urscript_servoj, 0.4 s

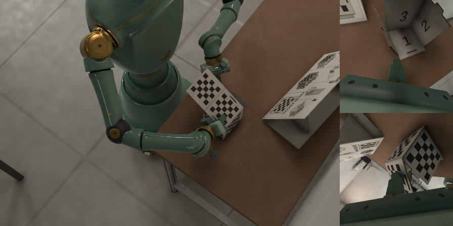R joints 60 34 -55 79 134 -83 80, 521 -79 145, -9 83 -55, -53 -51 -68, 0. L joints 34 31 -63 128 41 -92 69, 407 44 61, 55 -35 -76, -54 -84 0, 0. Torso joints 353. Base. Camera 883 -630 1759, -30 25 -92, 74 67 -6
servoj([1.0515, 0.5909, -0.9675, 1.3831, 2.3441, -1.4422, 1.4013]) # right
rq_move(255) # right
servoj([0.5906, 0.5494, -1.0925, 2.2313, 0.7241, -1.6034, 1.1961]) # left
rq_move(255) # left
set_torso([0.353])
set_base([0.000, 0.000, 0.0000])

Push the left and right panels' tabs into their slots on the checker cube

servoj([1.0474, 0.5906, -0.9808, 1.3892, 2.3131, -1.4352, 1.4054]) # right
servoj([0.7861, 0.7050, -1.0751, 2.0905, 1.0751, -1.2650, 0.6757]) # left
